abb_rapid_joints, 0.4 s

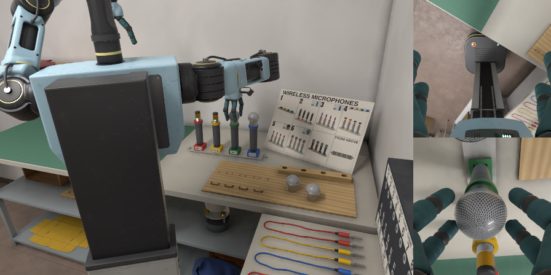R joints 87 58 -96 71 -88 81 47, 541 -413 977, 0 1 -100, -83 56 1, 50, tips 19 -33 131, 19 33 131, -19 33 131, -19 -33 131. L joints 144 0 -128 51 -28 103 -51, 482 38 1339, 0 0 -100, 0 -100 0, 112, tips 19 66 131, 19 -66 131, -19 -66 131, -19 66 131. Torso joints 768. Base. Camera -713 -133 1441, 91 -11 -40, -14 -99 -6
T_ROB_R: MoveAbsJ [87.1,57.7,-96.2,70.6,-88.2,81.4,46.9], vmax, fine, tool0;
T_ROB_R: g_MoveTo 49.8;
T_ROB_R: Set_thumb [18.7,-33.2,131.1];
T_ROB_R: Set_index [18.6,32.8,131.2];
T_ROB_R: Set_middle [-18.6,32.8,131.2];
T_ROB_R: Set_ring [-18.6,-33.2,131.2];
T_ROB_L: MoveAbsJ [144.0,-0.1,-127.9,51.1,-28.4,103.0,-50.8], vmax, fine, tool0;
T_ROB_L: g_MoveTo 111.7;
T_ROB_L: Set_thumb [18.6,66.1,131.0];
T_ROB_L: Set_index [18.6,-66.1,131.0];
T_ROB_L: Set_middle [-18.6,-66.1,131.0];
T_ROB_L: Set_ring [-18.6,66.1,131.0];
Set_torso [767.7];
Set_base [0.0,0.0,0.0];

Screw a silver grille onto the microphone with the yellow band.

T_ROB_R: MoveAbsJ [88.1,57.9,-95.9,71.0,-88.1,82.7,47.0], vmax, fine, tool0;
T_ROB_R: g_MoveTo 49.3;
T_ROB_R: Set_thumb [18.2,-32.8,131.2];
T_ROB_R: Set_index [18.6,33.3,131.2];
T_ROB_R: Set_middle [-18.6,32.7,131.2];
T_ROB_R: Set_ring [-18.6,-33.1,131.2];
